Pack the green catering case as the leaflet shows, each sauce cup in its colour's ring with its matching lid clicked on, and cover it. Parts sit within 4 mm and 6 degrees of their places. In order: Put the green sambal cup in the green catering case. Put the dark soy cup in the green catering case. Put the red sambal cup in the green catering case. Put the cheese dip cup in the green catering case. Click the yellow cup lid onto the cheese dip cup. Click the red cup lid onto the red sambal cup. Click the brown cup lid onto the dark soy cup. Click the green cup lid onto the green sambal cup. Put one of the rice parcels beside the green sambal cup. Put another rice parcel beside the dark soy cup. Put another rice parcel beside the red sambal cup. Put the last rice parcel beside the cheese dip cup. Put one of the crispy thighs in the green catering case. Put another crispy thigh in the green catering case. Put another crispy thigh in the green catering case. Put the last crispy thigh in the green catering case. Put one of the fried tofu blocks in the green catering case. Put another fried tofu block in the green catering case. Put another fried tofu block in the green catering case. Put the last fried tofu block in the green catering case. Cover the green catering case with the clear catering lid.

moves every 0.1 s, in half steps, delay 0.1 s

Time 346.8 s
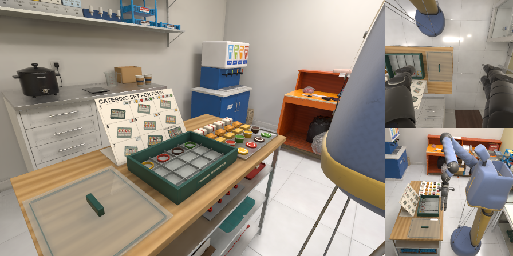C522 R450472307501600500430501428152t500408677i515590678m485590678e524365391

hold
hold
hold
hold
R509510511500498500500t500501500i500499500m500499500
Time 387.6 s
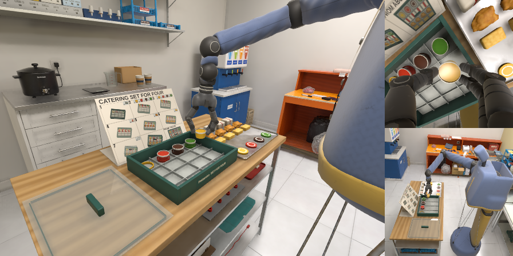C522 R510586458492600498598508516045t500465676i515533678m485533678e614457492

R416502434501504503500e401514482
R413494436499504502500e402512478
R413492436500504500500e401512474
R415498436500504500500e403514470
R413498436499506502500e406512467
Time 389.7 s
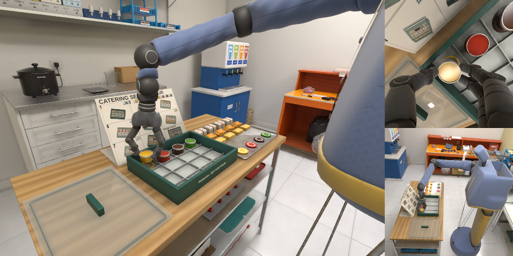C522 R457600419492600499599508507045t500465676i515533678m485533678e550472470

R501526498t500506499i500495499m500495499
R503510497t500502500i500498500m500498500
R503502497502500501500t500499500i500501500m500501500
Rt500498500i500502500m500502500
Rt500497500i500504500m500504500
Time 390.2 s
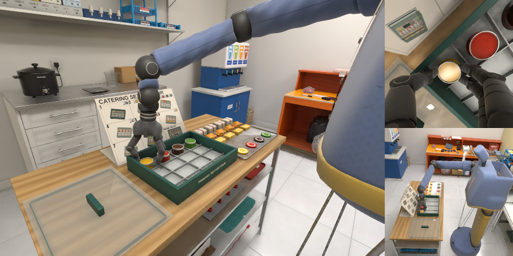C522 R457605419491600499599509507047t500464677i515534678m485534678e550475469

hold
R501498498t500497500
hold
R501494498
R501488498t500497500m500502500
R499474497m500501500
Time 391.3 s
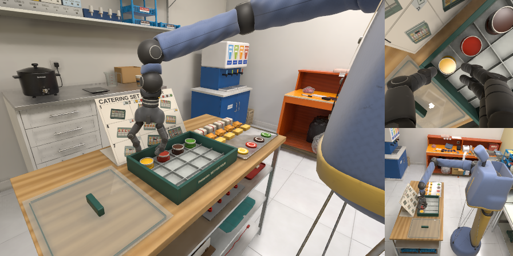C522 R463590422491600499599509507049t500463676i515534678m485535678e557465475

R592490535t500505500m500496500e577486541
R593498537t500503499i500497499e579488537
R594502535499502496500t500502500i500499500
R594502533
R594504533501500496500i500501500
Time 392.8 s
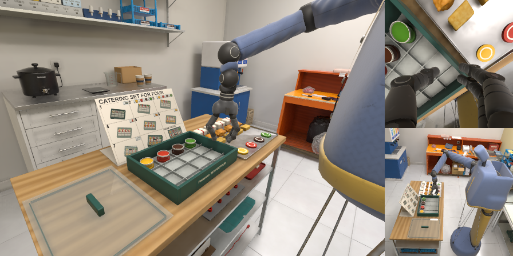C522 R542592454498600499600502506041t500467676i515531678m485531678e634460492

R590500534501502498500
R584500532501502496500
R575500527
R557500520
R540500512501500498500
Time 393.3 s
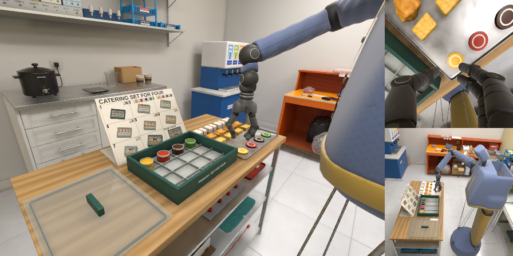C522 R564592462499600500600501505041t500467676i515531678m485531678e658459488

R519498506
hold
hold
hold
hold
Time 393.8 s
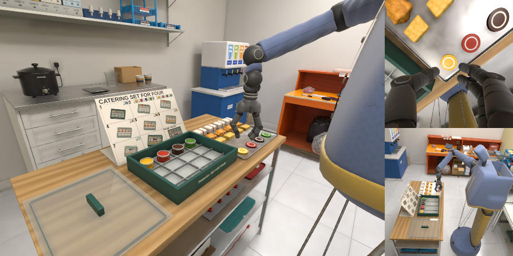C522 R566593464500600500600500505041t500467676i515531678m485531678e660459488

R501512496
R501528496
R501540498e491516501
R501548498e487516502
R501548496e489520501
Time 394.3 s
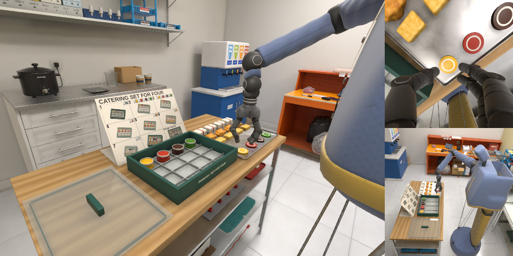C522 R566602463500600500600500505041t500467676i515531678m485531678e657463488

R501540496e494526498
R501530496e498518499
R501518498e503512499
R501506498
hold
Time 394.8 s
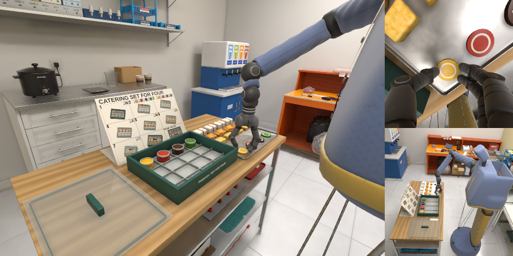C522 R566610464500600500600500505041t500467676i515531678m485531678e656466489

hold
Rt500504500i500496500m500496500
Rt500505500i500495500m500495500
Rm500495500
Rt500505500i500495500m500500499
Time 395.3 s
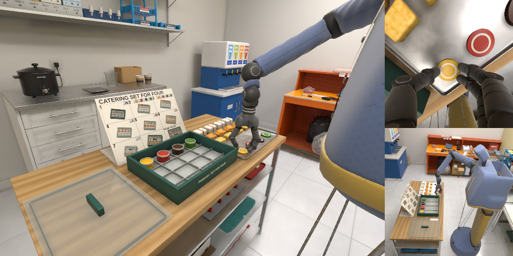C522 R566609463499600500600501505037t500469677i515528678m485529678e656467488

Rt500505500i500501500m500501500
Rt500505500i500501500
Rt500505500
Rt500503499i500495499m500497499
Rt500510496i500489497m500490497
Rt500517493i500484495m500485495
Rt500519492i500483495m500484495
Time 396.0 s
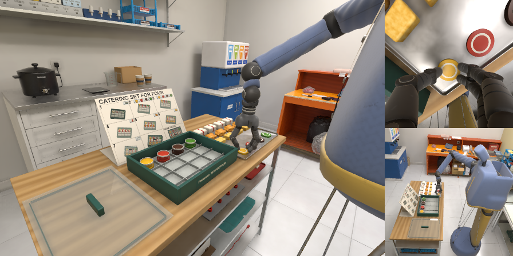C522 R566609463500600500600500505033t500474677i515529678m485529678e656466488

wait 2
R499496497
R499494497
R501490496
R501484496
R501470498
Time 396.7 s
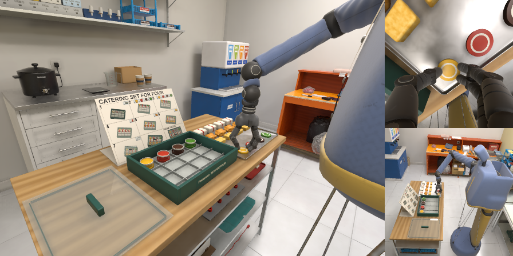C522 R566608463500600500600500505033t500474676i515529678m485529678e656466488

R499454497
R492434493
R480424490e495464503
R452434479e455472509
R422452468e424486516
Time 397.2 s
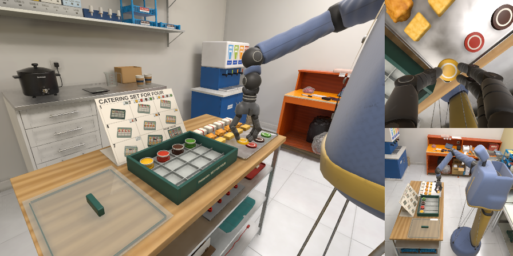C522 R561592461499600500600501505033t500474676i515529678m485529678e655459489

R407474461e400492517
R404490460501498498500
R402496457
R405496456
R406496458e396508497
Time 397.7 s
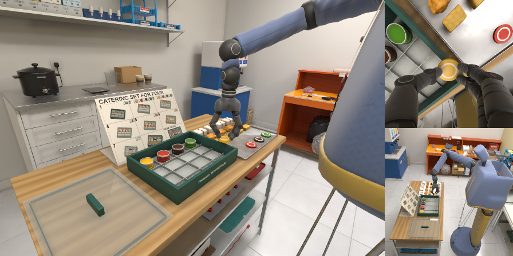C522 R535589451500600500600500505033t500474676i515529678m485529678e624459492

R404496458e397504495
R402496459e399508490
R404498458499498502500e402508484
R402496459
R404498458
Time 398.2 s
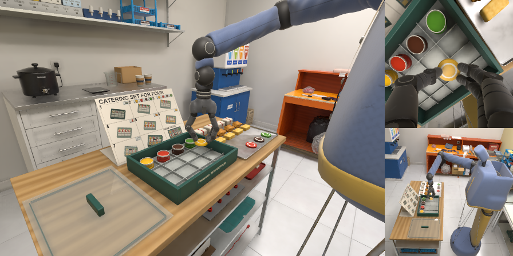C522 R507589440500600500600500506033t500474676i515529678m485529678e593460489

R404496458
R404496460
R404498458
R404498458e405506460
R404496458502498501500e407504457
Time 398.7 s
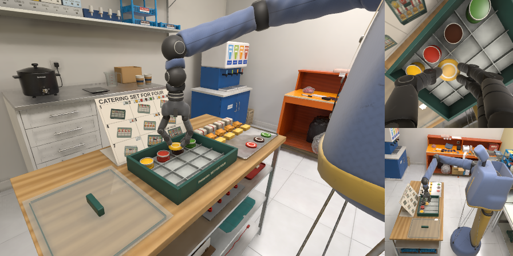C522 R483589430500600499600500506033t500474676i515529678m485529678e572462482

R405496460e412508454
R414500461e422512455
R425504466e433510458
R450514478
R473520487
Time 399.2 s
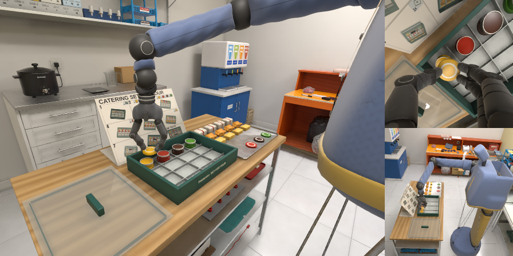C522 R459591420501600500600499507033t500474676i515529678m485529678e547464468

R491514495
R499502496
hold
hold
R499498497
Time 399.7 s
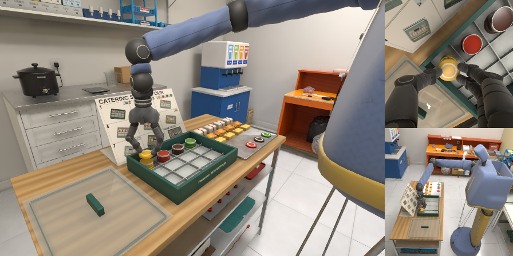C522 R457592419500600500600500507033t500474676i515529678m485529678e545465467

hold
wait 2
R501510498
R499522497
R498528499
R498524499
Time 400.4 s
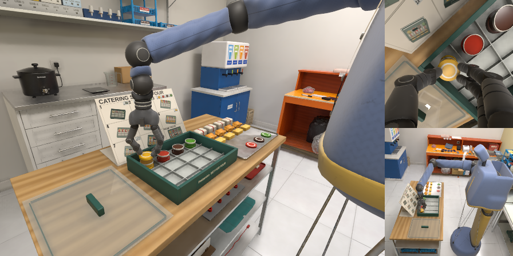C522 R457596419500600500600500507033t500474676i515529678m485529678e545468466

R501520498
R501514498
R501512498
R501512498
R501514496
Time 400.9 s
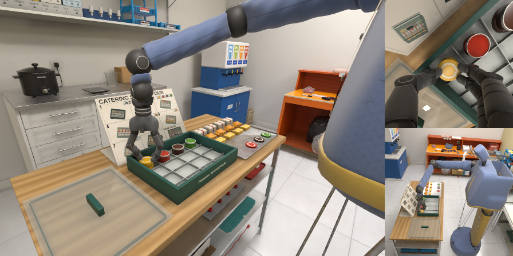C522 R457601420500600500600500507033t500474676i515529678m485529678e545471466

R501520498
R501524498
R501528498
hold
hold
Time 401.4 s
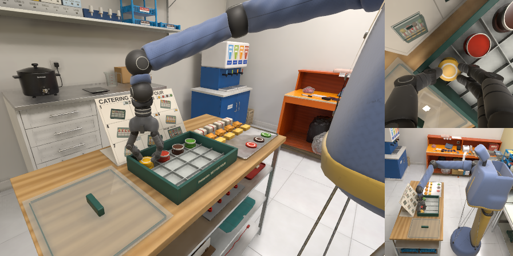C522 R457601420500600500600500507033t500474676i515529678m485530678e544471465

R503516499
R503506499
R503496499
R503486497
R503484497
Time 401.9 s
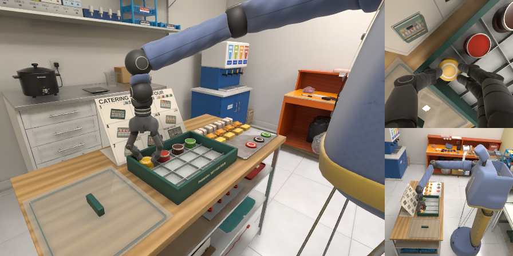C522 R457601420500600500600500507033t500474676i515529678m485529678e545471466

R501486496
hold
hold
hold
hold
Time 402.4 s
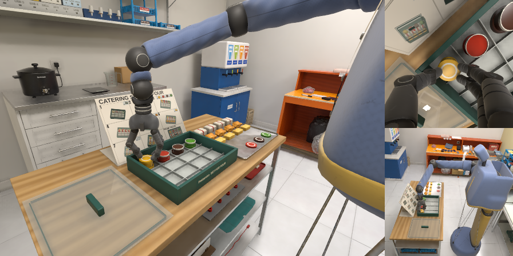C522 R457599420500600500600500507033t500474676i515529678m485529678e545470466

hold
R501502496
R501508496
R501508498
R501504498
Rt500513496i500488497m500489497
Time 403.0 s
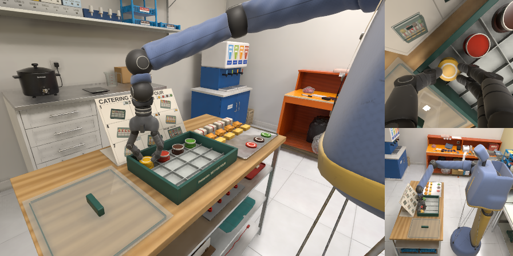C522 R457601420500600500600500507033t500474676i515529678m485529678e545471466

Rt500501499i500497499m500497499
R501496498t500493501i500503500m500503500
Rt500492501i500504500m500504500
Rt500492501i500505500
Rt500497500
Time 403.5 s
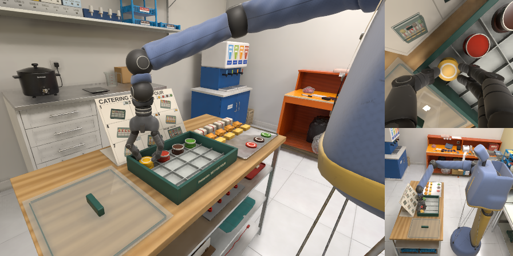C522 R457601420500600500600500507043t500466677i515532678m485532678e545471466

Ri500501500
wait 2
R499496496
R499492496
R501486498
R501472498
R504458499
